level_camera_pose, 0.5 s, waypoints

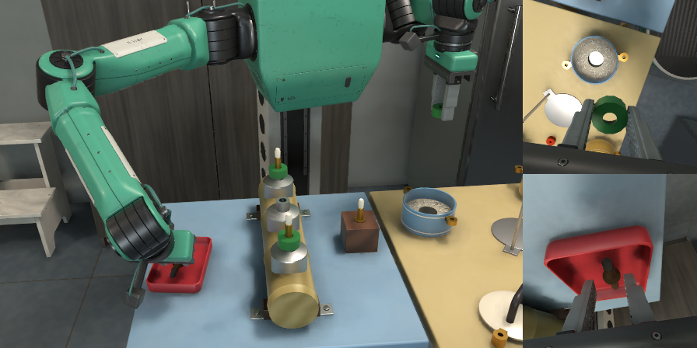R -180 585 723, 7 78 62, -100 1 9, 32. L 335 384 904, 0 100 0, -13 0 99, 36. Camera 627, -2 49 87, 100 4 0
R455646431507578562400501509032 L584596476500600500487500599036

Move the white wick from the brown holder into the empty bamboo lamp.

R468624434506587549400502509032 L584596476500600500487500599026
